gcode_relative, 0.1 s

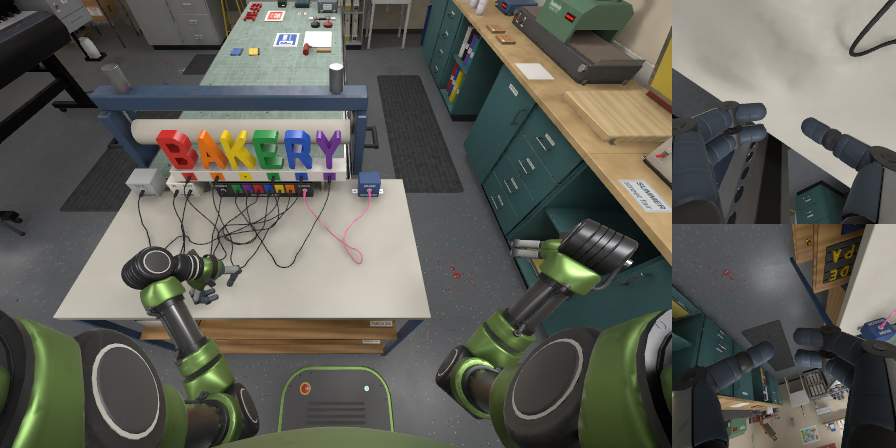R 423 -486 175, 49 11 -86, 11 98 19, 18, tips 0 -18 130, 12 17 130, -12 17 130. L 368 324 52, -4 -4 -100, 62 -79 1, 32, tips 0 25 130, 12 -24 131, -12 -24 131. Base. Head 0 55. Camera 104 -1 760, 57 0 -82, 0 -100 0

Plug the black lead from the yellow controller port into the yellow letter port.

T1 G91 G1 X0.0 Y-2.0 Z-1.0 A0.2 B0.0 C0.0 S18.0
T2 G91 G1 X0.0 Y-1.6 Z0.6 A0.1 B0.0 C0.0 S31.6
M100 (base) 0.0 6.6 0.0
